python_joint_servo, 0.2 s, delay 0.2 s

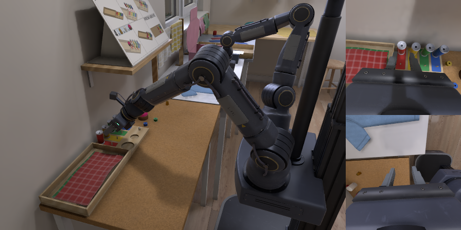R joints -31 -6 -38 115 -25 64 87, 343 -323 892, 9 0 -100, -99 -9 -9, 46. L joints -9 37 -6 91 -76 18 -111, 672 207 847, 73 7 -68, 8 -100 -1, 32. Torso joints 363. Base. Camera 104 907 1405, 33 -80 -50, -93 -37 -1
right.servo_j([-0.549, -0.107, -0.669, 2.000, -0.442, 1.124, 1.517])
right.gripper.move(0.046)
left.servo_j([-0.162, 0.650, -0.110, 1.585, -1.334, 0.323, -1.929])
left.gripper.move(0.032)
torso.move(0.363)
base.move(0.000, 0.000, 0.000)

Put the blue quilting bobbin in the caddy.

left.servo_j([-0.208, 0.641, -0.017, 1.621, -1.218, 0.446, -2.011])
